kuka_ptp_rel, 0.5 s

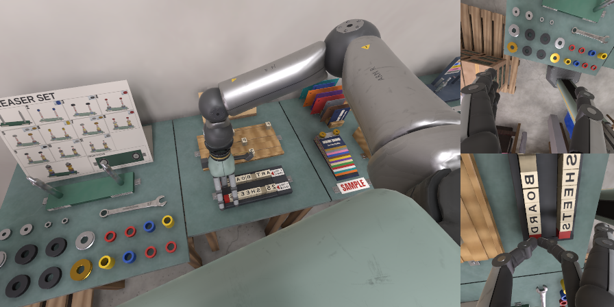R joints 88 31 -112 110 -69 -5 -2, 423 -129 875, -8 1 -100, -98 17 8, 0, tips 0 -8 145, 23 94 137, 0 6 146, -23 96 135. L joints 11 129 -5 127 -71 35 -143, 347 445 1177, 0 0 -100, 0 -100 0, 126, tips 0 76 145, 23 -74 147, 0 -74 147, -23 -74 147. Torso joints 799. Base. Head -23 56. Camera 120 -26 1514, 51 -22 -83, -39 -92 0

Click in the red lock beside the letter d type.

R: PTP_REL {A1 -1.43, A2 -0.39, A3 -0.60, A4 -1.08, A5 0.97, A6 -1.15, A7 -0.74}
R: GRIP(0.5)
R: SET_thumb({thumb_x 0.0, thumb_y 5.3, thumb_z -3.0})
R: SET_index({index_x 0.0, index_y -5.0, index_z 2.8})
R: SET_middle({middle_x 0.0, middle_y -9.1, middle_z -4.9})
R: SET_ring({ring_x 0.0, ring_y -2.7, ring_z 1.7})
L: PTP_REL {A1 -0.32, A2 0.04, A3 0.18, A4 -0.17, A5 0.06, A6 0.03, A7 0.00}
